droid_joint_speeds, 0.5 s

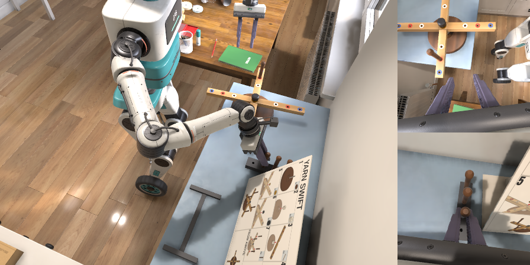R joints 72 59 -82 102 -124 69 58, 569 -329 896, 46 -8 -88, -17 -99 0, 13. L joints 68 56 -53 117 -84 92 -25, 410 174 1014, 5 -36 -93, -99 -12 -1, 48. Torso joints 384. Base. Camera 437 -902 1810, -12 57 -81, 98 22 1

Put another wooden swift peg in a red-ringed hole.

[0.14, 0.03, 0.10, 0.07, 0.14, 0.20, -0.06, 1.00, 0.00, 0.00, 0.00, 0.00, 0.00, 0.00, 0.00, 0.63, 0.000, 0.000, 0.000, 0.000]
